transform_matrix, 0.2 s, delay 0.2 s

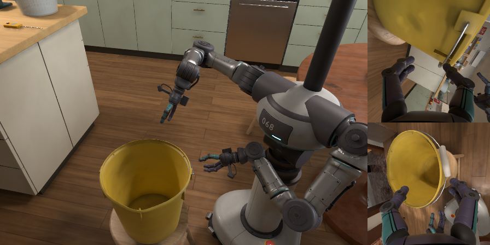R 334 -257 799, 56 9 -82, -61 -62 -49, 62, tips 0 -37 96, 8 36 97, -8 36 97. L 266 -118 669, 76 -55 -35, 40 -5 92, 42, tips 0 27 96, 8 -26 97, -8 -26 97. Camera 668 345 1327, -44 -65 -62, -83 55 2
right matrix: 0.554 -0.614 0.563 0.334 -0.779 -0.620 0.091 -0.257 0.293 -0.489 -0.822 0.799; gripper: 0.062; thumb: 0.000 -0.037 0.096; index: 0.008 0.036 0.097; middle: -0.008 0.036 0.097
left matrix: 0.521 0.395 0.756 0.266 0.834 -0.048 -0.550 -0.118 -0.181 0.917 -0.355 0.669; gripper: 0.042; thumb: 0.000 0.027 0.096; index: 0.008 -0.026 0.097; middle: -0.008 -0.026 0.097

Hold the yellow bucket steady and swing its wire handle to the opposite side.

done
